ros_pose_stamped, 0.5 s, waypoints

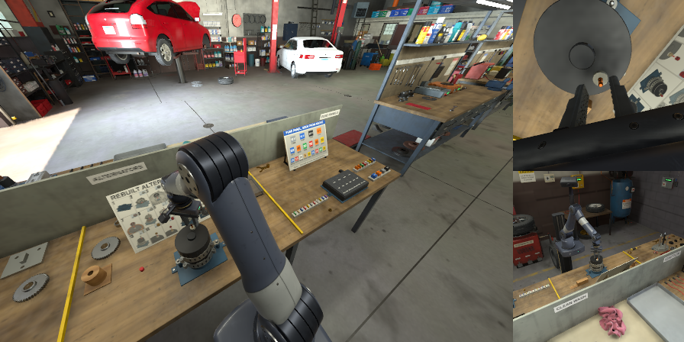R 506 136 213, 0 0 -100, 63 78 0, 31. Base. Camera 16 112 821, 67 -39 -63, -50 -87 0
pose: {position: {x: 0.5057, y: 0.1362, z: 0.2126}, orientation: {x: -0.333, y: -0.943, z: 0.000, w: 0.000}}
gripper: {position: 0.0306}
base: {forward: 0.0000, left: 0.0000, turn_left: 0.000}

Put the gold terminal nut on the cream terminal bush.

pose: {position: {x: 0.4845, y: 0.0297, z: 0.2155}, orientation: {x: -0.285, y: -0.958, z: 0.003, w: 0.001}}
base: {forward: 0.0006, left: 0.0000, turn_left: 0.000}
